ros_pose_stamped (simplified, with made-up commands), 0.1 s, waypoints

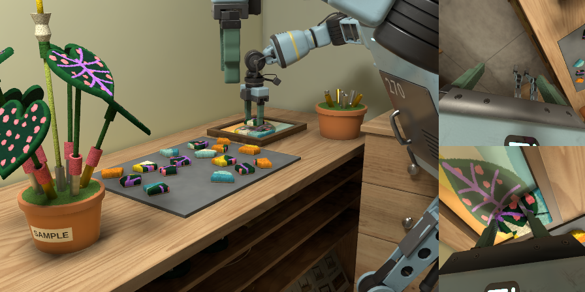R 375 -619 64, 1 0 -100, -47 88 0, 62. L 512 305 373, -1 -1 -100, 0 -100 1, 110. Base. Camera 553 1019 470, -3 -96 -29, -100 4 -2
right_pose: {position: {x: 0.3750, y: -0.6189, z: 0.0640}, orientation: {x: -0.244, y: 0.970, z: -0.001, w: 0.004}}
right_gripper: {position: 0.0625}
left_pose: {position: {x: 0.5122, y: 0.3047, z: 0.3729}, orientation: {x: 1.000, y: 0.000, z: -0.003, w: 0.003}}
left_gripper: {position: 0.1100}
base: {forward: 0.0000, left: 0.0000, turn_left: 0.000}

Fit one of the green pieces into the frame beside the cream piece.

right_pose: {position: {x: 0.3743, y: -0.6180, z: 0.0481}, orientation: {x: -0.245, y: 0.969, z: 0.013, w: -0.003}}
right_gripper: {position: 0.0592}
left_pose: {position: {x: 0.5123, y: 0.3045, z: 0.3725}, orientation: {x: 1.000, y: 0.000, z: 0.000, w: 0.000}}
base: {forward: -0.0003, left: 0.0000, turn_left: 0.000}
